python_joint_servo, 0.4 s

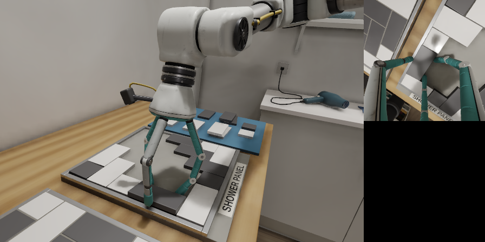R joints 84 40 -104 115 80 -64 168, 512 -61 28, 1 21 -98, -4 -98 -21, 63, tips 0 -42 200, 31 19 199, -31 18 199. Torso joints 464. Base. Camera 373 253 303, 30 -88 -36, -93 -35 8
arm.servo_j([1.463, 0.704, -1.815, 2.003, 1.396, -1.120, 2.932])
arm.gripper.move(0.063)
arm.move_thumb(0.000, -0.042, 0.200)
arm.move_index(0.031, 0.019, 0.199)
arm.move_middle(-0.031, 0.018, 0.199)
torso.move(0.464)
base.move(0.000, 0.000, 0.000)

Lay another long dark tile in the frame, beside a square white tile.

arm.servo_j([1.462, 0.705, -1.815, 2.002, 1.396, -1.119, 2.932])
arm.gripper.move(0.072)
arm.move_thumb(0.000, -0.044, 0.200)
arm.move_index(0.036, 0.021, 0.199)
arm.move_middle(-0.037, 0.022, 0.199)
